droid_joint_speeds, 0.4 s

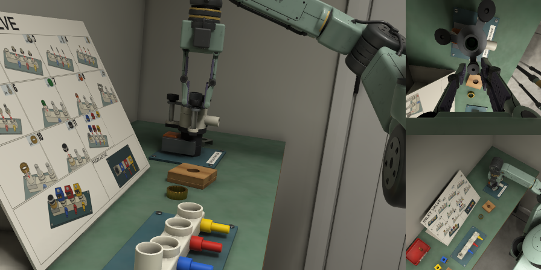R joints 88 110 -69 94 -68 108 92, 609 -288 141, 0 0 -100, -98 -20 0, 31. Torso joints 560. Base. Camera 410 593 261, 19 -96 -21, -97 -22 10

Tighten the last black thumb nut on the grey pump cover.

[0.05, 0.14, -0.13, 0.00, 0.12, -0.14, 0.39, 0.82, 0.002, 0.000, 0.000, 0.000]
